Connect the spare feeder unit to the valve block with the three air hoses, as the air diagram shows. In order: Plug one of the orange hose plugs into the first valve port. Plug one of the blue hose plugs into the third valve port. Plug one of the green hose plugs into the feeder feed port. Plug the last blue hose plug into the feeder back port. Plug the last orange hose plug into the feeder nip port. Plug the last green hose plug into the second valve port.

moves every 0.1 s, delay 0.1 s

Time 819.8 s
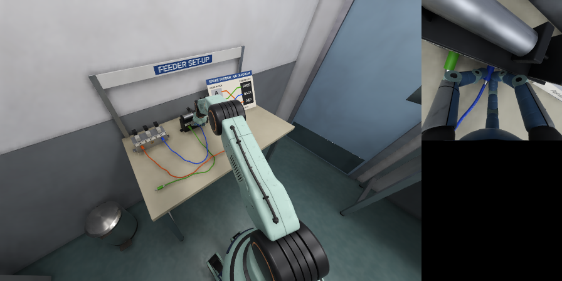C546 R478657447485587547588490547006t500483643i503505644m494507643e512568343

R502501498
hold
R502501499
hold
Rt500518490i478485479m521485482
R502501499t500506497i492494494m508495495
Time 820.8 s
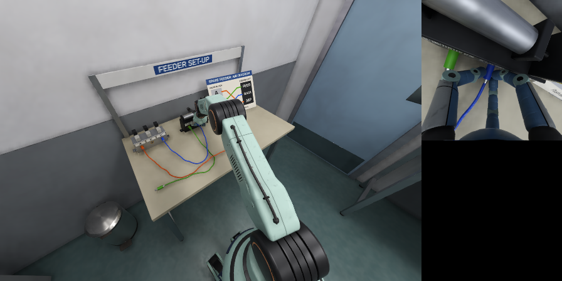C546 R479657447485587547588490547011t500480644i506506645m492508644e512567342

R504496495t500482503i519509502m484507503
R506491492t500488503m485506503
R508487489t500499501i511504501
R508487489500503504500t500505500
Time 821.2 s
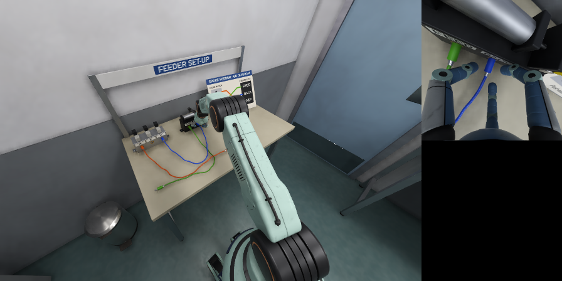C546 R481654444485587547588490547045t500464647i523514646m477515646e513562341

R507489491500505508500
R508490489501507511500i501500500m499500500
R510490485501510513500m499500500
R513490482501513512500
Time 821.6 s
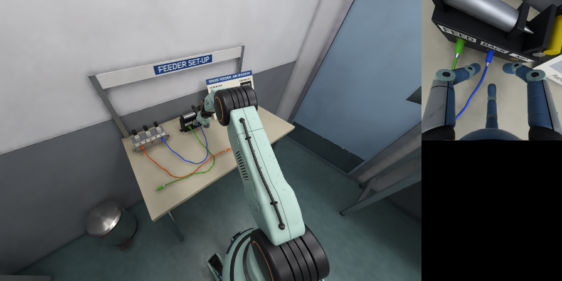C546 R484649439478584550592501538046t500469646i527516646m474515647e517553337

R514491481502515510500
R514492480503516508500
R514494479502517506500
R514495478502517505500
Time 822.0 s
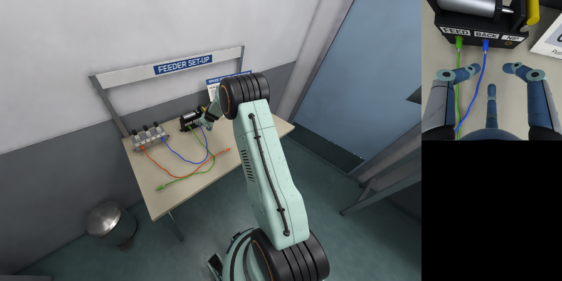C546 R491645431479578559598514516046t500469646i527515646m474515647e519542330

R515496477503517505500
R517498476503518504500
R517499476503518503500
R516500477503518502500
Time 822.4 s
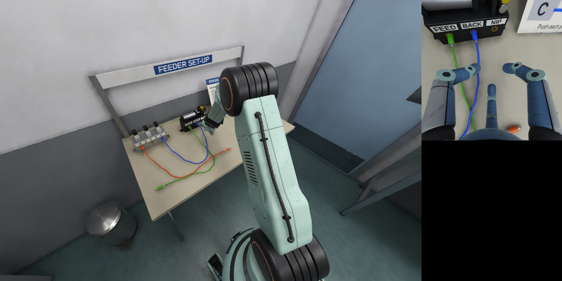C546 R497643421490575566597521491046t500469646i527515646m474515647e519535323

R515501477503518501500
R514502479501517499500
R513503481500516497500
R513503482499517496500
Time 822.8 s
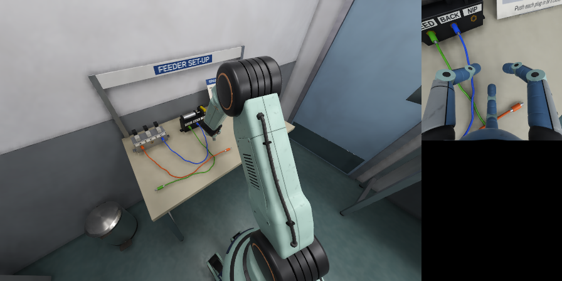C546 R504643412507572569591523466046t500469646i527515646m474515647e517531318

R512503482498517495500
R511504483496516495500
R510505484495516496500
R510505484494517496500
